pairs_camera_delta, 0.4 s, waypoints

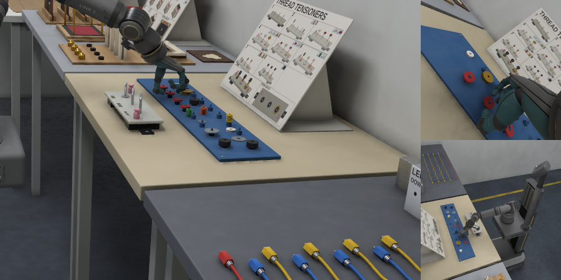R -102 -116 1793, -5 94 33, 88 -12 46, 20, tips 13 16 90, 14 61 91, 6 37 62. Base. Camera 470, 8 -95 -31

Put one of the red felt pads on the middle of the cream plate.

position x=+0 y=+3 z=+1 rotation rx=+0.1 ry=+0.1 rz=+0.0 grip=-9 thumb thumb_x=+1 thumb_y=+5 thumb_z=+0 index index_x=+1 index_y=-9 index_z=+0 middle middle_x=+0 middle_y=+0 middle_z=+0 | base forward=+0 left=+0 turn_left=+0.0
